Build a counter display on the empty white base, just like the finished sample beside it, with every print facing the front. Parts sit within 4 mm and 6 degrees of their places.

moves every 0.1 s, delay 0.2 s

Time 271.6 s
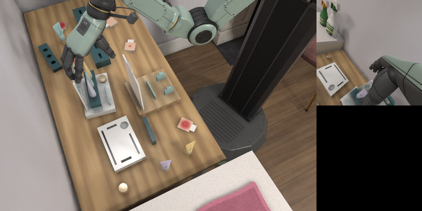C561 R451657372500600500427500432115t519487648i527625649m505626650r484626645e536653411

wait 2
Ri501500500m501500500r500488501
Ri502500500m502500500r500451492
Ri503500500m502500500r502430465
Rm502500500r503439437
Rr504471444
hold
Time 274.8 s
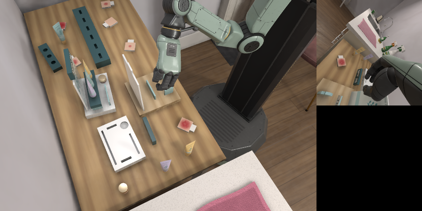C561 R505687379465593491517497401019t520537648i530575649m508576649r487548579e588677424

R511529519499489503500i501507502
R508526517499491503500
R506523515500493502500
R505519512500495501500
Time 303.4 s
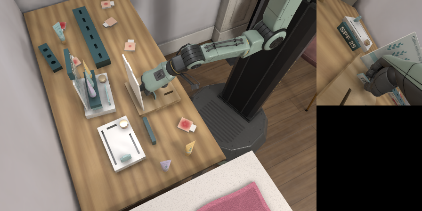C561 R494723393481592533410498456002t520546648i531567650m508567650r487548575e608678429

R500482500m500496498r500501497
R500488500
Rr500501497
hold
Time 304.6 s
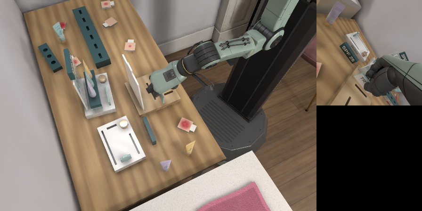C561 R504706379480592533410497455002t520546648i531567650m508566650r487551567e606678429

R473500442501498500500
R465507447m500495498
R462512452500498500500
R465515460501498501500
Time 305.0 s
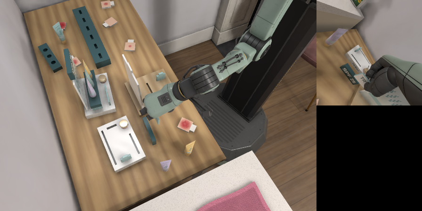C561 R496704353479591535411498454001t520546648i530567650m508566649r487551567e591677414

R471515466500498501500
R480514474500498501500
R487513482
R493513490499499501500
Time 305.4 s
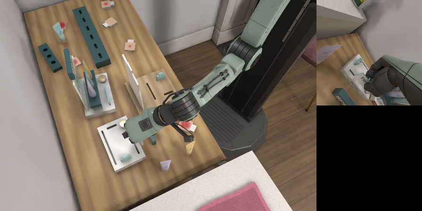C561 R482710336478590537412499452001t520546648i530567650m508566650r487551567e577671398

R497512496
R499508500t501508498
R500503501t500507499i499496499m500496499
Rt500507498
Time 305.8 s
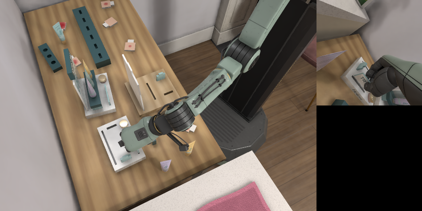C561 R480715332477590537413498451001t520546648i530567650m508566650r487551567e574669394

hold
R500500500m499496498
R500501500
R500503500
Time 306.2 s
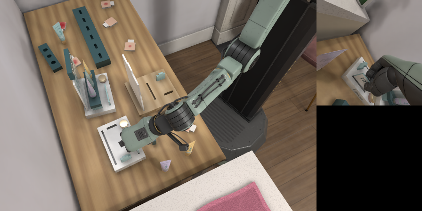C561 R480716332477590536413498451002t519546649i530567650m509566650r487551567e574669394

R500503500501500499500
R500502500
R500501500
hold
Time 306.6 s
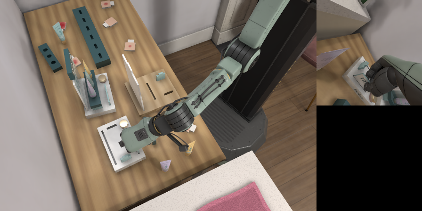C561 R480717332478590537413498451002t519545649i530567650m508566650r487551567e574669394

R500501500
hold
R500501500
R501501500
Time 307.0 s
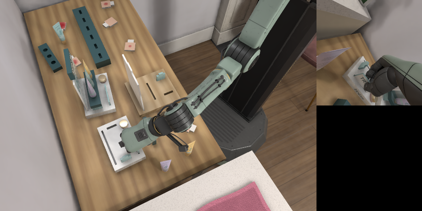C561 R480717332478590537413499451002t519545649i530567650m508566650r487551567e574669394

R501501499
R501501498
R500501499498500500500
R500501501497500499500
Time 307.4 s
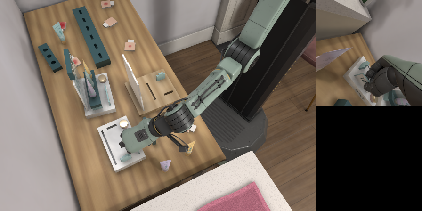C561 R480718332478590537413499451002t519545649i530567650m508566650r487551567e574669394

R500502502497500498500
R499502502
hold
hold
